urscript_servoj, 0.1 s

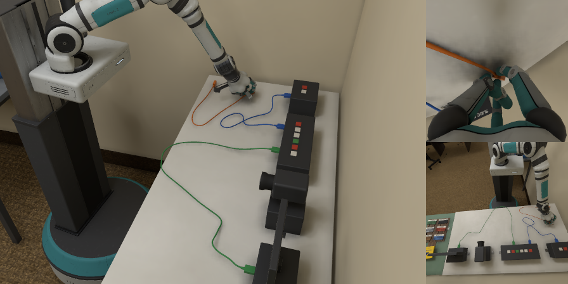R joints -38 62 88 -78 -16 55, 565 486 18, 24 53 -81, 34 74 59, 39, tips 0 28 100, 9 -3 147, 20 28 147, -12 16 147, -19 -6 147. Torso joints 757. Base. Camera 970 -944 1012, -28 70 -66, 93 37 0
servoj([-0.6689, 1.0832, 1.5413, -1.3597, -0.2785, 0.9583])
rq_move(192)
set_thumb([0.000, 0.028, 0.100])
set_index([0.009, -0.003, 0.147])
set_middle([0.020, 0.028, 0.147])
set_ring([-0.012, 0.016, 0.147])
set_little([-0.019, -0.006, 0.147])
set_torso([0.757])
set_base([0.000, 0.000, 0.0000])

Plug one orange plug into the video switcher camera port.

set_index([0.010, -0.003, 0.147])
set_little([-0.022, -0.008, 0.148])
